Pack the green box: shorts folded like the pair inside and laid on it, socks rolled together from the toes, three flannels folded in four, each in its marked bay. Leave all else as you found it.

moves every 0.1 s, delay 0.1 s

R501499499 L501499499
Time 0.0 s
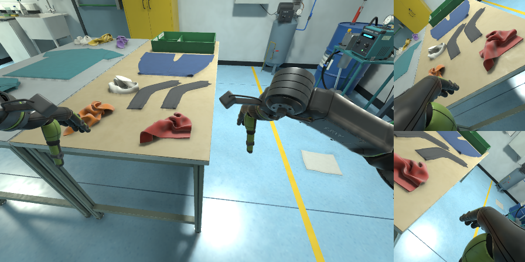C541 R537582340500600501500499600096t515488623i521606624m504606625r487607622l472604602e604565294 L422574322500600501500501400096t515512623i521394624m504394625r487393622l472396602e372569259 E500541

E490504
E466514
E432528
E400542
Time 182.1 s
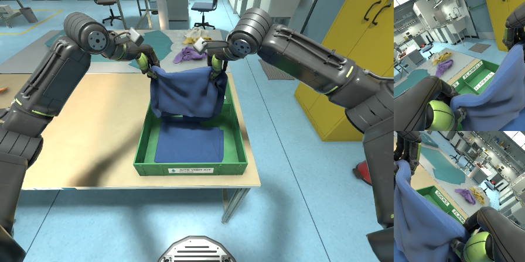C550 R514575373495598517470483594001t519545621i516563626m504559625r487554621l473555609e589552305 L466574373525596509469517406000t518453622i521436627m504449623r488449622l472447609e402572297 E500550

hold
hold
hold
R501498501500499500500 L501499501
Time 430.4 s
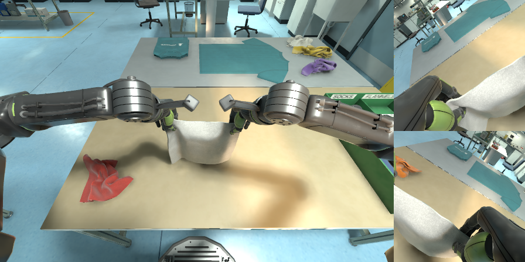C550 R528596332483599499496500600000t514543622i516558625m504557624r488553621l472555609e610566289 L482595332510599499494500400000t517450621i523441627m503447624r487450622l473448609e399555298 E500550

hold
hold
R500499499
hold
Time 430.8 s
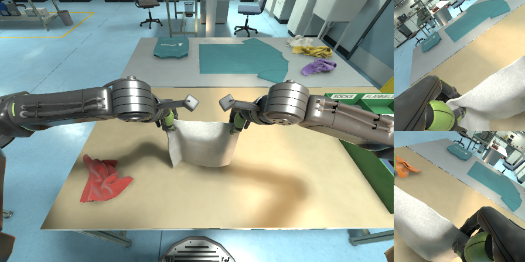C550 R528596332483599499496500600000t514543622i516558625m504557624r488553621l472555609e610566289 L482595332510599499494500400000t517450621i523441627m503447624r487450622l473448609e399555298 E500550

hold
hold
hold
hold
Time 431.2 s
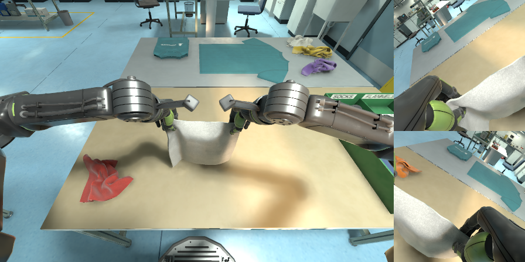C550 R528596332483599499496500600000t514543622i516558625m504557624r488553621l472555609e610566289 L482595332510599499494500400000t517450621i523441627m503447624r487450622l473448609e399555298 E500550

hold
hold
hold
hold
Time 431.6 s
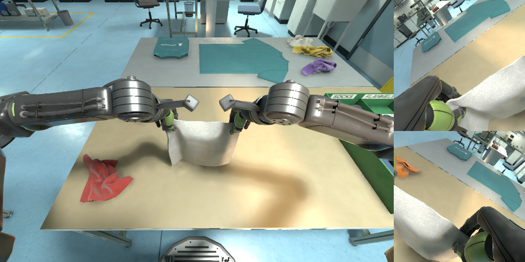C550 R528596332483599499496500600000t514543622i516558625m504557624r488553621l472555609e610566289 L482595332510599499494500400000t517450621i523441627m503447624r487450622l473448609e399555298 E500550

hold
hold
hold
hold
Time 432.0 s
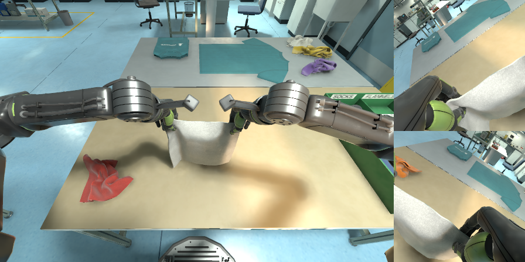C550 R528596332483599499496500600000t514543622i516558625m504557624r488553621l472555609e610566289 L482595332510599499494500400000t517450621i523441627m503447624r487450622l473448609e399555298 E500550

R500504507499500500500 L500505507499500500500
R499510516497500500500e497500504 L500511515497500500500
R499514520496500500500e495502505 L500513519496500500500
R499512520496500500500 L500513519496500500500
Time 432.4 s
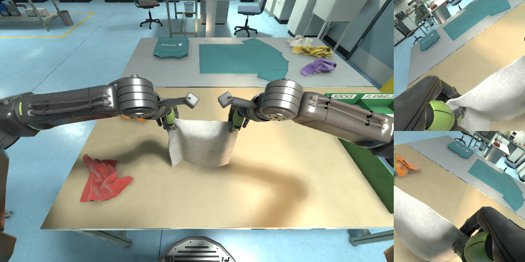C550 R528599337483598496496503600000t514543622i516558625m504557624r488553621l472555609e609566290 L482598337510599496494497400000t517450621i523441627m503447624r487450622l473448609e400556299 E500550

R500512518496500500500 L500512519496500500500
R500513518497500500500 L500513519497500500500
R500515521497500500500 L499515521497500500500
R500517525497500500500 L499517524497500500500e511505506
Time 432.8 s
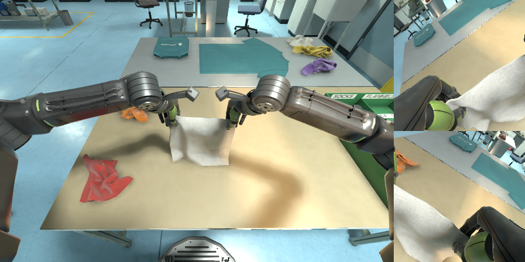C550 R528605345483598490495509599000t514543622i516558625m504557624r488553621l472555609e606568292 L482604345510599490494491401000t517450621i523441627m503447624r487450622l473448609e402559300 E500550

R499518527497500500500 L500518526496500500500e512503507
R500518527496500500500 L500518527497500500500
R500518526496500500500 L500519526497500501500
R500518525497501500500 L499519525497500501500
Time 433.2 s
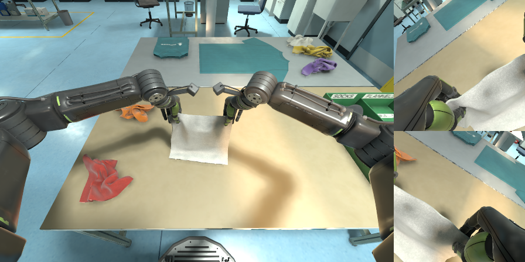C550 R528613357483597484495516599000t514543622i516558625m504557624r488553621l472555609e601571295 L482612357510598484494485401000t517450621i523441627m503447624r487450622l473448609e407561302 E500550

R500518522 L499518522498499500500
R500517520499500500500 L499517520499499500500
R500517519 L500517519499500500500
R500517519 L500517519
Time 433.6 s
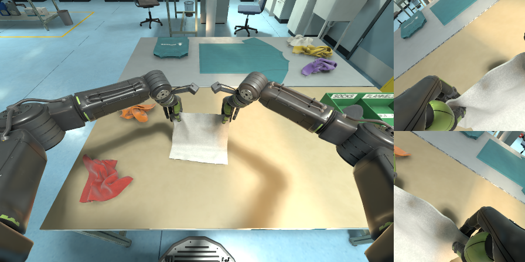C550 R528622367483596480495519598000t514543622i516558625m504557624r488553621l472555609e594574298 L482621367509598481495481402000t517450621i523441627m503447624r487450622l473448609e413565305 E500550

R500517519500500500500 L500518519500500500500
R500517519 L499518518
R500517519499500499500 L499517518499500500500
R500517519e477501509 L500517519
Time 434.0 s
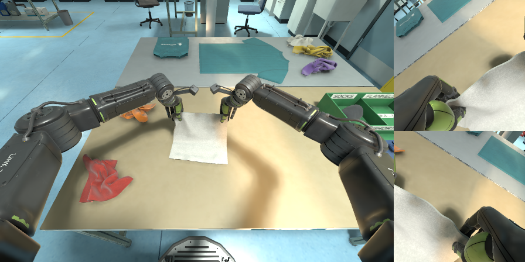C550 R528630375483596479495520598000t514543622i516558625m504557624r488553621l472555609e588576301 L482629375509597479494480402000t517450621i523441627m503447624r487450622l473448609e420569307 E500550

R499516521500501500500e475500509 L500517520
R500516522 L500516521
R500516521 L500516521
R500514520501500500500 L500515520
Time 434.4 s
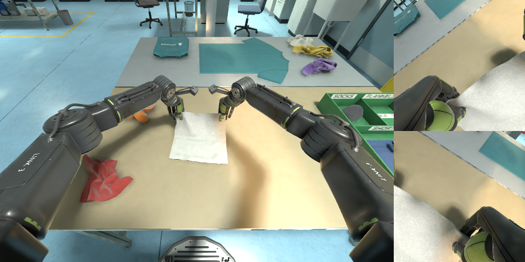C550 R528637384483596478496522598000t514543622i516558625m504557624r488553621l472555609e577577305 L483636384509597478494479403000t517450621i523441627m503447624r487450622l473448609e431572309 E500550

R500508512 L499509511
hold
R500498498 L499498498
hold
